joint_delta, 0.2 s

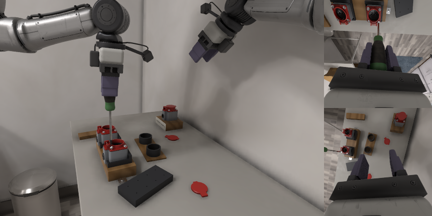R joints -19 37 -16 132 50 -62 -34, 294 -176 346, 29 60 -74, 91 -42 1, 50. L joints -6 18 -74 122 1 -107 22, 86 20 255, -4 6 -100, -80 -60 0, 29. Torso joints 691. Base. Camera -353 -271 372, 91 30 -30, 33 -94 4

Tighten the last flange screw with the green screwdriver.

L405470602504444516681471 B500500500
